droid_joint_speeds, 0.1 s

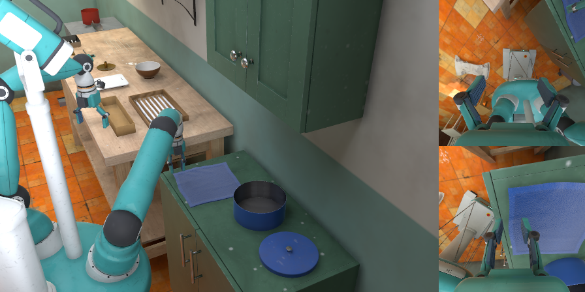R joints -10 57 65 -22 63 -18, 612 -115 71, 0 0 -100, 64 -77 0, 36. L joints -26 17 88 -18 85 29, 434 123 329, 0 0 -100, 0 -100 0, 96. Torso joints 523. Camera -766 -787 1111, 80 28 -52, 32 -95 -1

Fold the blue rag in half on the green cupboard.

[0.00, 0.07, -0.09, 0.01, 0.02, 0.08, 0.62, 0.01, -0.01, -0.02, 0.00, 0.02, -0.02, 0.00, 0.000]
